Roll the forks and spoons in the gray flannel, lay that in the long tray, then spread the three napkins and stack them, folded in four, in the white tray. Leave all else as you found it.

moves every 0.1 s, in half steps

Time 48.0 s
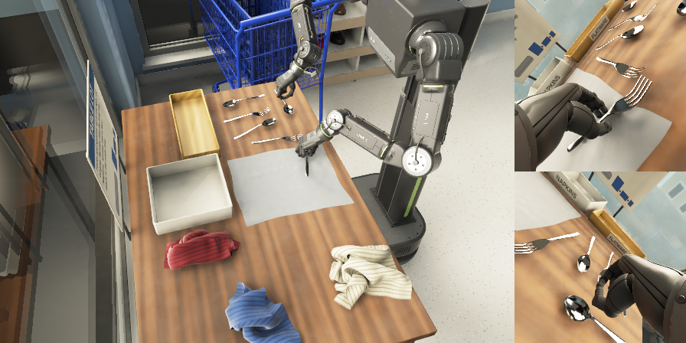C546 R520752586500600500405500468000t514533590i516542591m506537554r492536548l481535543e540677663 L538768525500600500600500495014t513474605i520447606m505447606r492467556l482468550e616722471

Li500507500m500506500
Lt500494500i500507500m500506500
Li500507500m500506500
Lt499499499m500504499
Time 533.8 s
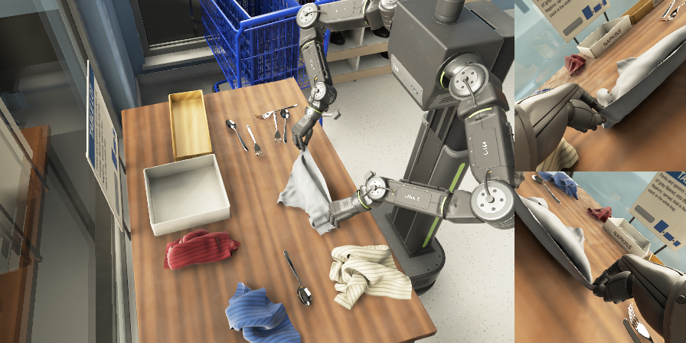C546 R534758523505599486416496446000t513540603i519544606m504541607r489539602l477540592e545684611 L554760447495599514600504508000t510459603i519455606m501457606r489461603l477460592e629682398

R527518509 L528520509499500496500
R515508505
L508504502
hold
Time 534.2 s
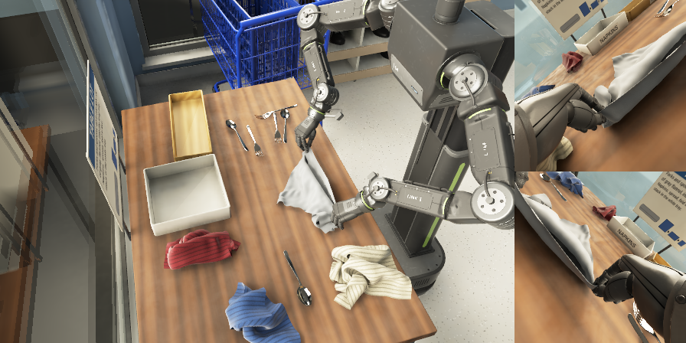C546 R537760524506599488417498444000t512540603i519544606m504542607r489539602l477540592e546685611 L557763448497599514600502508000t510459603i519455606m501457606r489461603l477460592e630683398

L502500501
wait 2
R502500501
hold
Lt505478487i497517492m503508495r500497500l499497500
Lt503499498i499499499m502494499r499488501l496488502
Lt502521501i499485500m501481500r498477500l498474501
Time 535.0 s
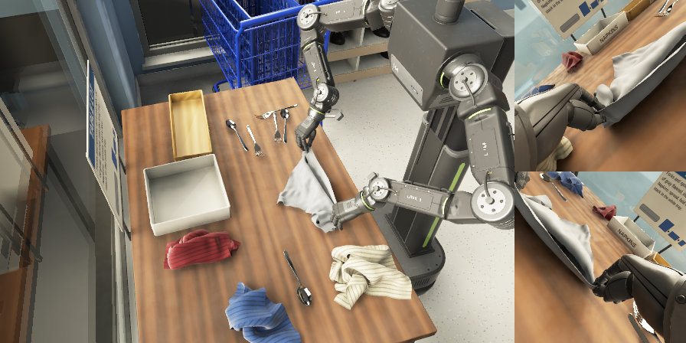C546 R538761524506599488417498444000t513540603i519544606m504541607r489539602l477540592e546685611 L557763448497599514600502508000t511459602i520453606m502454606r489454603l475453593e630683398

Lt501528502i499482500m501482500r500476501l501475499
Lt501530501i498482498m501486499r501486499
Lt500515500i499490499m501492499r501493499l502494498
Lt500505500i499496499r501497499
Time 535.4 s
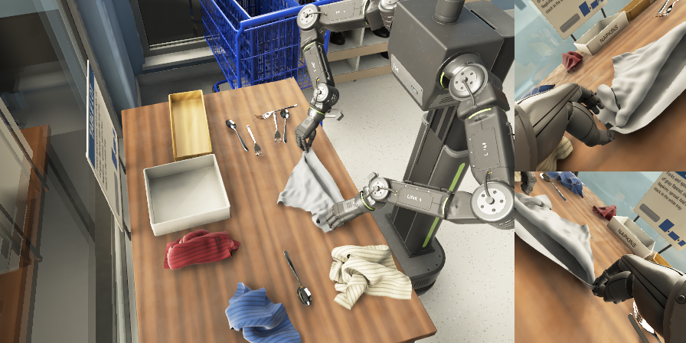C546 R538761524506599488417498444000t513540603i519544606m504541607r489539602l477540592e546685611 L557763448497599514600502508040t512488604i518434605m503436605r489435602l477432592e630683398

hold
Lt500499500
hold
L502496501
L503494499
L502484492500502500500
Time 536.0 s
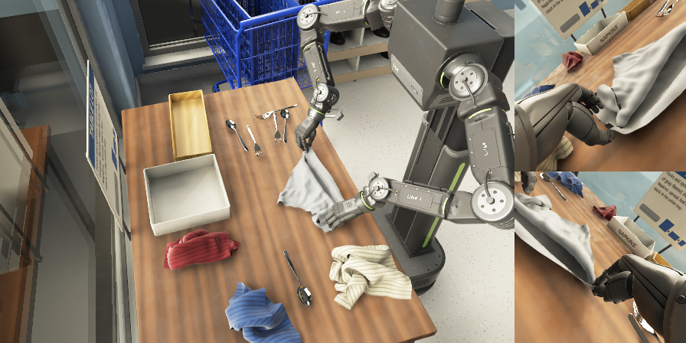C546 R537761524506599488417498444000t513540603i519544606m504541607r489539602l477540592e546685611 L557762448497599514600502508040t512487604i517434605m503434605r490434602l476432592e630683398

L504472487500504500500
L504462482500506500500
L505454478500506500500
L504450474500506500500
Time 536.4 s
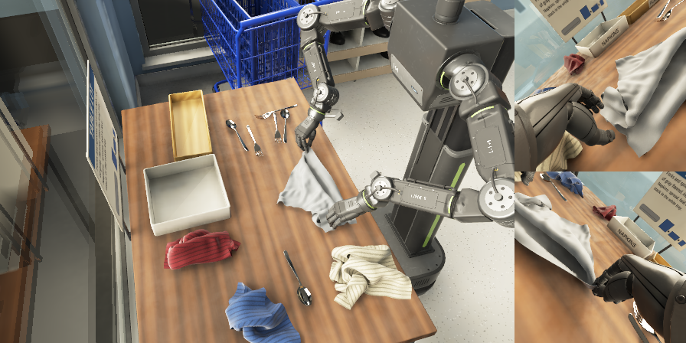C546 R538761524506599488417498444000t513540603i519544606m504541607r489539602l477540592e546685611 L557757445498599514600502505040t512487604i517434605m503434605r490434602l476432592e632678397

L507448473500506500500
L505448472500508500500
L506450475
L505458478500506500500
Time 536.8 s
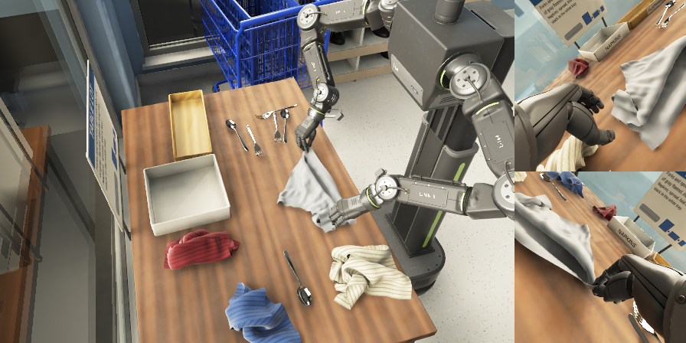C546 R538761524506599488417498444000t513540603i519544606m504541607r489539602l477540592e546685611 L558749440498599514600502502040t512487604i517434605m503434605r490434602l476432592e637671395

L505468485500504500500
L502480492
L501488496
hold
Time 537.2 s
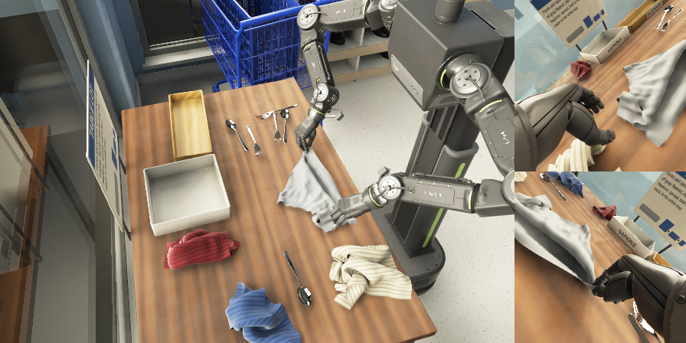C546 R538761524506599488417498444000t513540603i519544606m504541607r489539602l477540592e546685611 L558744438499599514600501500040t512487604i517434605m503434605r490434602l476432592e639668395

hold
hold
hold
hold
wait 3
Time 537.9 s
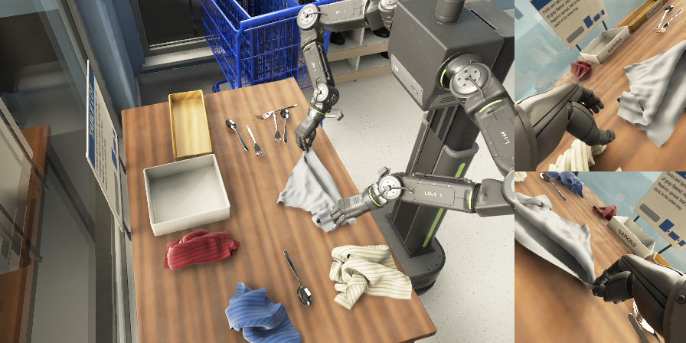C546 R537761524506599488417498444000t513541603i519544606m504541607r489539602l477540592e546685611 L558744438499599514600501500040t512487604i517434605m503434605r490434602l476432592e639668395

hold
hold
R501498503
hold
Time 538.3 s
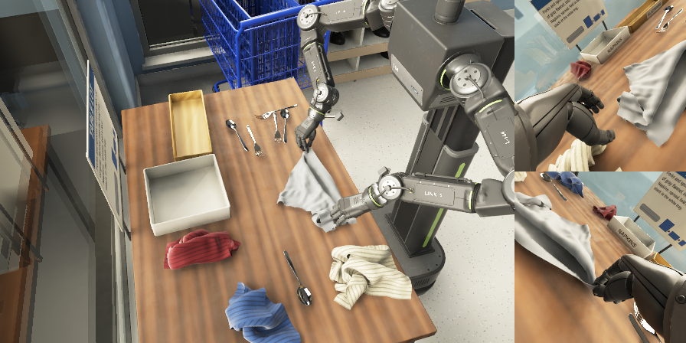C546 R537761524506599488417498444000t512541603i519544606m504541607r489539602l477540592e546685611 L558744438499599514600501500040t512487604i517434605m503434605r490434602l476432592e639668395

hold
hold
hold
hold
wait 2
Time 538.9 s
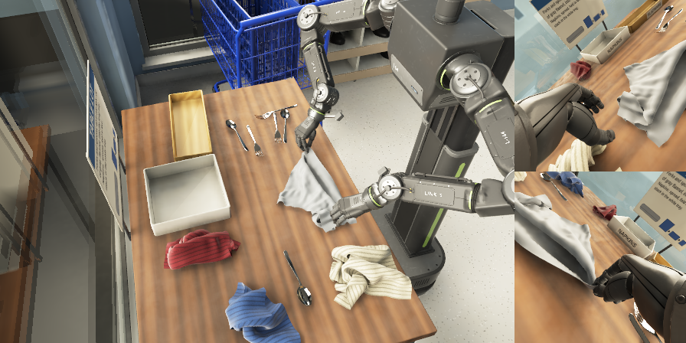C546 R537761524506599488417498444000t513541603i519544606m504541607r489539602l477540592e546685611 L558744438499599514600501500040t512487604i517434605m503434605r490434602l476432592e639668395

hold
hold
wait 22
L499502502500506500500t500496500i500504500m500504500r500504500l500505500
L497504503499512502500t500495500i500505500m500505500r500505500l500506500
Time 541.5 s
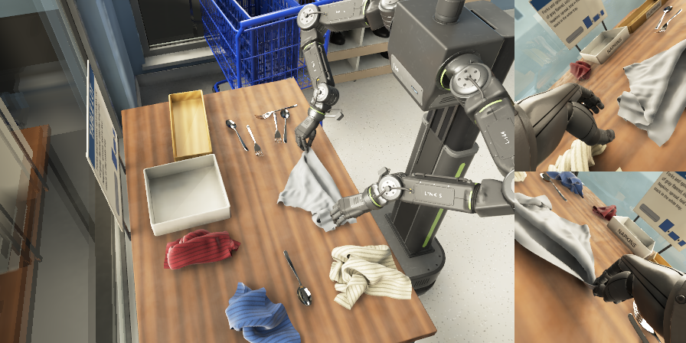C546 R538761524506599488417498444000t512540603i519544606m504541607r489539602l477540592e546685611 L558745438499599514600501498037t512486604i517436605m503436605r490436602l476435592e639668395

L492508506497522501500m500505500r500505500l500506500
L489510507495532503500t500496500i500504500m500504500r500504500
L487514508495538503500i500501500m500501500
L485514508495542503500t501487497i500506499m500503499
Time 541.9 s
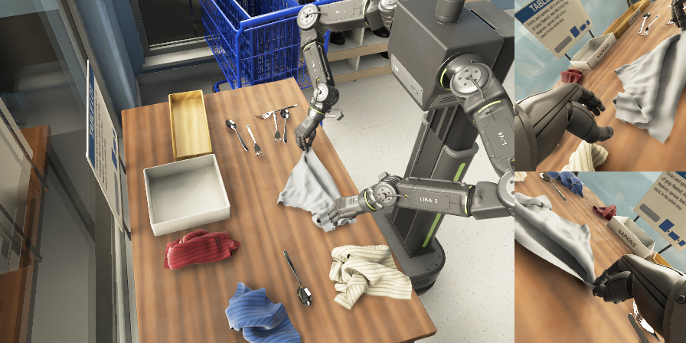C546 R537761524506599488417498444000t513540603i519544606m504541607r489539602l477540592e546685611 L557746439500599512599502483028t513481604i517440605m503440605r490440602l476439592e637669395

L484516510495544503500t500501500i500499500m500501500e466504500
L483514507494544504500t501491498i500505499m500504499
L482514509494546504500t500505502i500499501m500500501
L483514507494544504500t500503501
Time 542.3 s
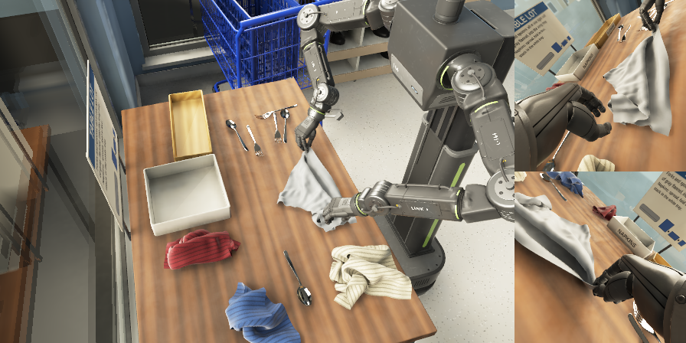C546 R537761524506599488417498444000t512540603i519544606m504542607r489539602l477540592e546685611 L553750440501600509590503456021t513477604i517443605m503443605r490441602l476439592e631670395

L482516509494544504500
L483516507494544504500m500499500
L484516510494546504500
L484514510495546503500
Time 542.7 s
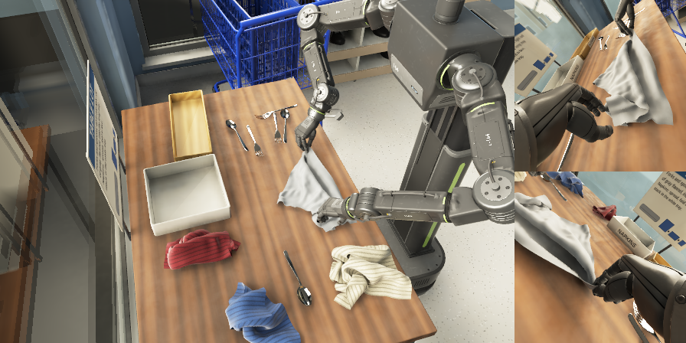C546 R537761524506599488417498444000t512540603i519544606m504542607r489539602l477540592e546685611 L550752441501600505576503435025t513480604i517442606m503441605r490441602l476439592e625672395

L484514510495546503500
L484514510495544503500
L484518510494540504500
L487520508495534503500
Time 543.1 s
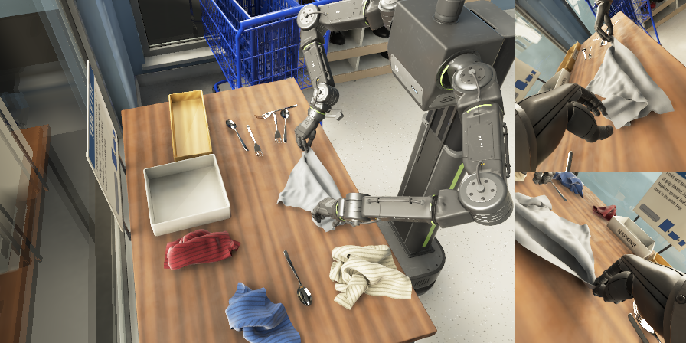C546 R537761524506599488417498444000t512540603i519544606m504542607r489539602l477540592e546685611 L548755442500600503559502419026t513480604i517442606m503441605r490441602l476439592e619675397

L492526506497524503500
L496532505497514501500
L501538504
L501538504e482516509
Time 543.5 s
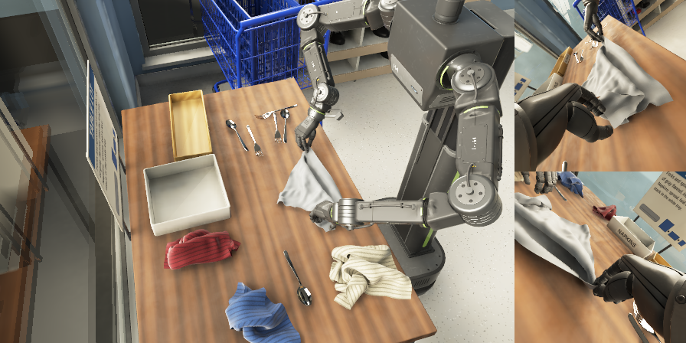C546 R537761524506599488417498444000t512540603i519544606m504542607r489539602l477540592e546685611 L546761443500600502550501413026t513480604i517442606m503441605r490441602l476439592e616679399

L501538504e482516509
L500536506
L501530504
L501520503
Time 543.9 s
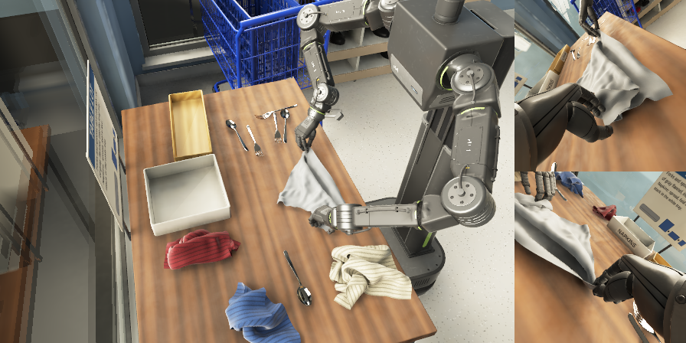C546 R537761524506599488417498444000t512540603i519544606m504542607r489539602l477540592e546685611 L546767444500600501550501413026t513480604i517442606m503441605r490441602l476439592e613682400

L502510501
hold
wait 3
Lt500497500i500504500m500504500r500504500l501504500
Lt500495500i500506500m500505500r500505500l501505500
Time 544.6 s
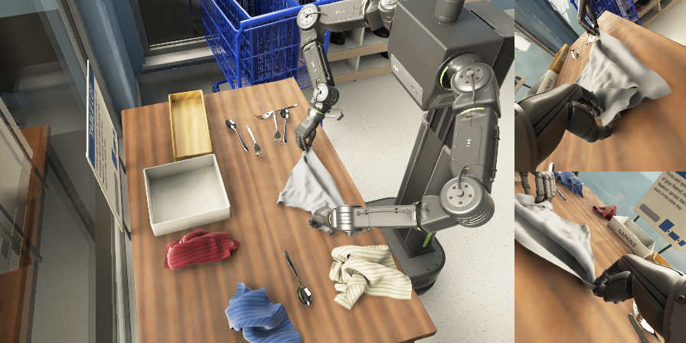C546 R537761524506599488417498444000t513540603i519544606m504542607r489539602l477540592e546685611 L546768444500600501550501413024t513479604i517442606m503442605r490441602l477440592e613682401

Li500506500m500505500r500505500l500505500
Lt500496500i500506500m500506500r500506500l500505500
Lt500496500i500506500m500505500r500505500l500505500
Lt500496500i500506500m500506500r500506500l500505500
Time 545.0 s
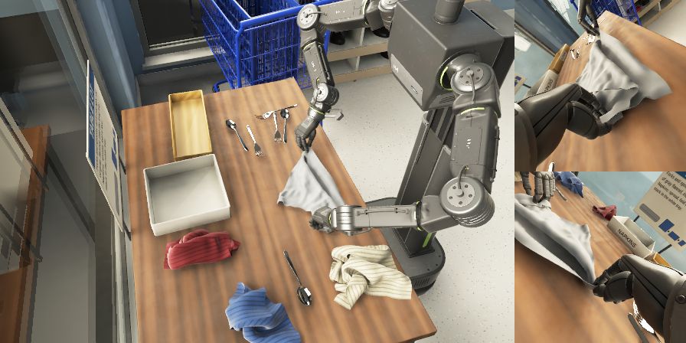C546 R537761524506599488417498444000t513540603i519544606m504541607r489539602l477540592e546685611 L546768444500600501550501413012t513474604i517450606m503449606r490449602l477447592e613682401

Lt500496500i500507500m500506500r500506500l500505500
Lt500496500i500507500m500506500r500506500l500505500
Lt500495500i500508498m500506500r500506500l500505500
Lt500495500i500508498m500506500r500506500l500505500
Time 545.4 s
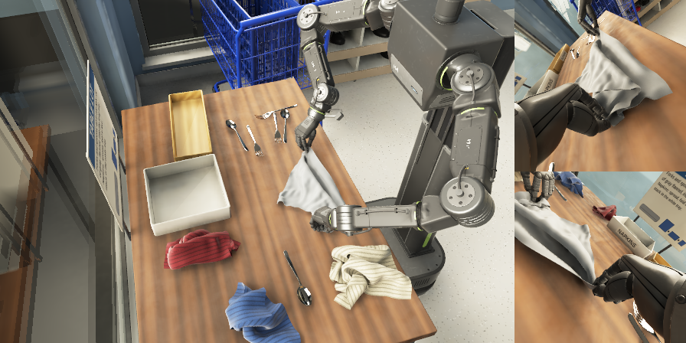C546 R537761524506599488417498444000t513541603i519544606m504541607r489539602l477540592e546685611 L546768444500600501550501413000t513470605i517458605m503456606r490456603l477453592e613682400

L501500503t500495500m500506500r500506500l500505500
Lt500493499m500504499l500505500
Lt500492499
Lt501489496i499505498m500503498l501503500
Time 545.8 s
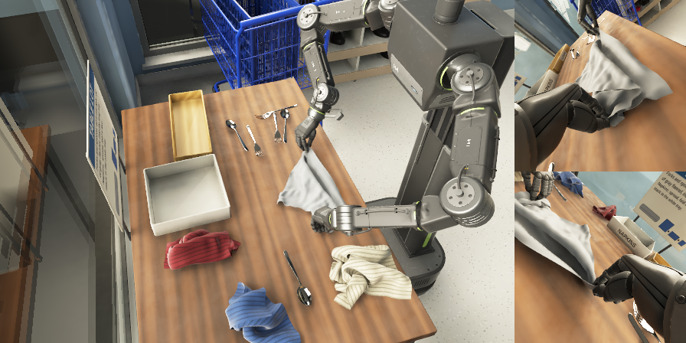C546 R537761524506599488417498444000t512541603i519544606m504541607r489539602l477540592e546685611 L546768444500600501550501413000t512469606i518458606m503461605r490461603l476459592e613682401

Lt503477491i498512495m501506497
Lt505467482i498518491m501509495
Lt506466481i499520490m501509495
hold
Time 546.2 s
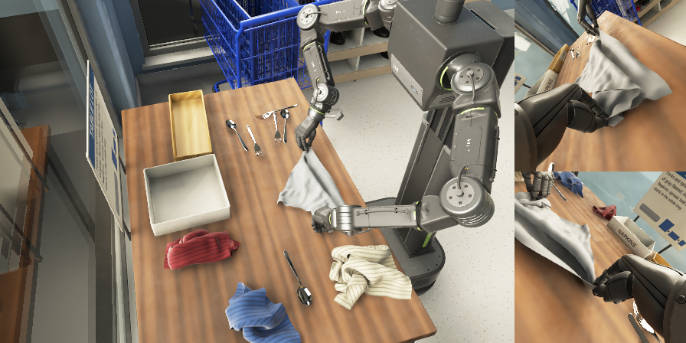C546 R537761524506599488417498444000t512541603i519544606m504542607r489539602l477540592e546685611 L546768444500600501550501413000t511465605i517458605m504463605r490462603l477461592e613682401

Lt506468482
hold
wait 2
L500496500
L499490497
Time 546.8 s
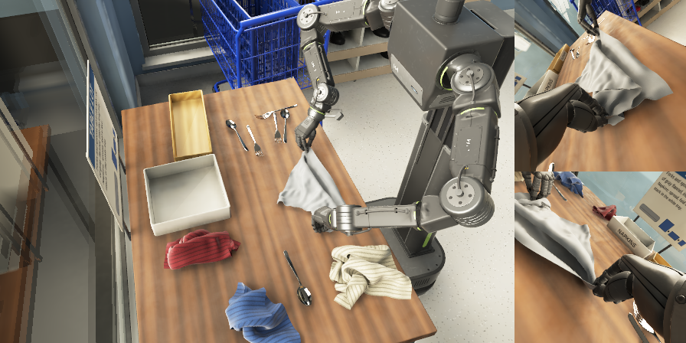C546 R537761524506599488417498444000t512541603i519544606m504542607r489539602l477540592e546685611 L546768444500600501550501413000t512463604i518458606m503463605r490462603l477461592e613682401

L497480497
L496472494
L492464493
L490462492
